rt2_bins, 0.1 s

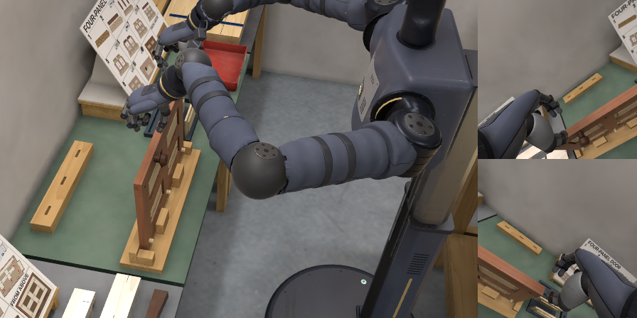R 590 -172 1157, 2 0 -100, 100 -9 2, 34, tips 15 22 124, 24 71 125, 6 71 125, -10 40 66, -22 39 60. L 599 102 1194, 0 0 -100, -100 8 0, 34, tips 15 -23 124, 23 -72 125, 6 -72 125, -10 -40 66, -22 -39 60. Camera 353 1106 2125, 3 -71 -71, -99 -9 5

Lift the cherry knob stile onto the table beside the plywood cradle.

0 126 142 125 129 129 128 163 128 128 128 128 128 128 128 128 128 128 128 128 128 128 128 129 137 116 128 128 128 166 128 128 128 128 128 128 128 128 128 128 128 128 128 128 128
